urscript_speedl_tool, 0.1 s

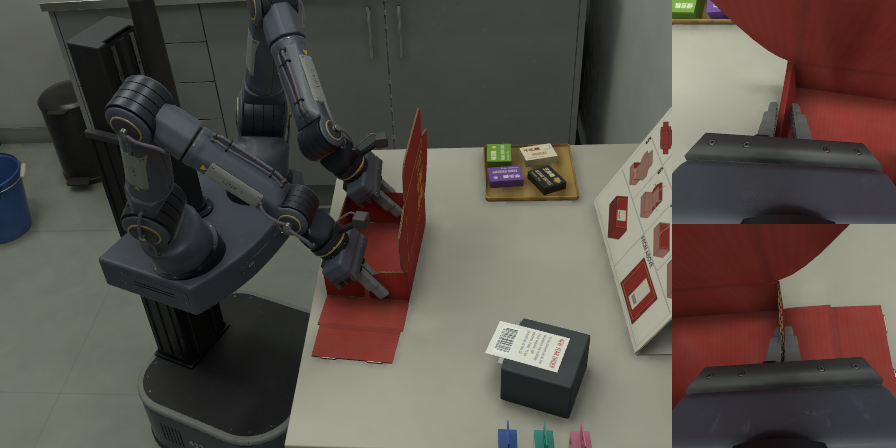R -25 1038 1135, 60 79 -12, -20 0 -98, 2. L 18 1019 1362, 61 79 2, -12 12 -99, 19. Base. Camera 1885, -6 61 79, 99 10 0

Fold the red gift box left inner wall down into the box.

speedl(in_tool([0.000, 0.000, 0.000, 0.00, 0.00, 0.00]), a=5) # right
rq_move(255) # right
speedl(in_tool([0.000, 0.000, 0.000, 0.00, 0.00, 0.00]), a=5) # left
rq_move(232) # left
set_base([0.000, 0.000, 0.00])
